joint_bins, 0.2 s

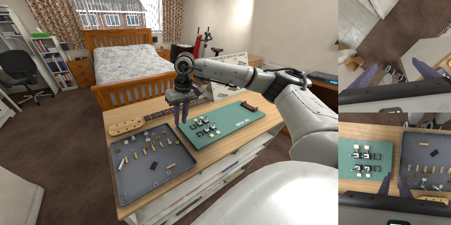R joints 89 59 -81 103 -89 99 -128, 453 -308 94, -1 0 -100, 16 99 0, 26. L joints 121 59 -103 99 -72 101 -92, 439 322 202, 0 0 -100, 74 -68 0, 128. Torso joints 365. Base. Camera 143 -47 466, 66 -42 -62, -54 -84 0

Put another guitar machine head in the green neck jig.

129 97 126 110 124 128 145 52 128 128 128 128 128 128 128 255 128 128 128 128
